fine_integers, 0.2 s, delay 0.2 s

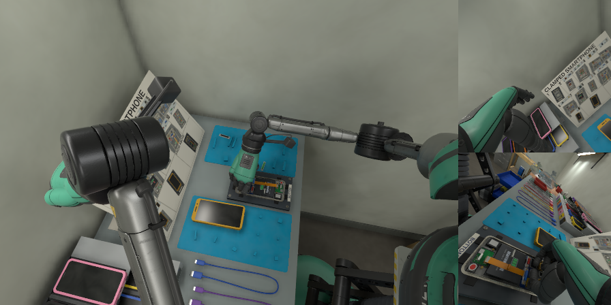R 454 -231 871, -1 1 -100, 3 100 1, 0, tips 18 36 107, 18 59 109, 6 43 74, -10 40 66, -21 39 60. L 604 39 1252, -1 0 -100, -100 0 1, 96, tips 15 12 123, 21 -106 124, 4 -106 125, -13 -107 122, -28 -104 102. Base. Camera 377 127 1617, 20 -51 -84, -94 -35 -1
45411,-23133,87111,-414,-31326,-80,0,1768,3635,10723,1819,5852,10946,645,4348,7389,-986,4030,6615,-2141,3893,5978,60414,3944,125248,22193,-22191,-62,9600,1512,1203,12308,2107,-10567,12423,400,-10621,12529,-1251,-10689,12155,-2806,-10441,10219,0,0,0

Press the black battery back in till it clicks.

45392,-23073,89223,-457,-31358,-67,135,1794,3496,10635,1806,5935,10790,640,4344,7394,-988,4036,6648,-2119,3893,6000,60300,3958,125363,22193,-22199,-48,9600,1512,1203,12308,2107,-10567,12423,400,-10621,12529,-1251,-10689,12155,-2806,-10441,10219,-5,-8,-5
